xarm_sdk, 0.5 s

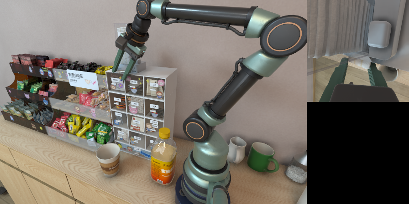R 343 -81 1243, 56 -13 -82, -83 0 -56, 35. Camera 16 375 1389, 35 -83 -43, -92 -39 0
arm.set_servo_cartesian([342.6, -81.5, 1243.1, -145.6, -6.3, -94.3])
arm.set_gripper_position(372)

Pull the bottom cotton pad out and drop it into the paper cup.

arm.set_servo_cartesian([342.5, -81.4, 1243.4, -145.5, -6.3, -94.3])
arm.set_gripper_position(292)
